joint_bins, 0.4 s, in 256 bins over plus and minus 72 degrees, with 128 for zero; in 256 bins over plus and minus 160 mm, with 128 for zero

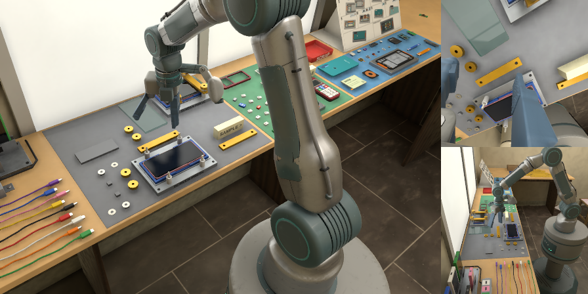R joints 25 25 105 -2 52 -135, 492 -221 69, -6 -1 -100, -93 -37 5, 90. Torso joints 38. Base. Camera 22 474 760, 30 -67 -68, -88 -47 6

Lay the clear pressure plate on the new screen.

134 143 111 132 126 80 255 128 128 128 128
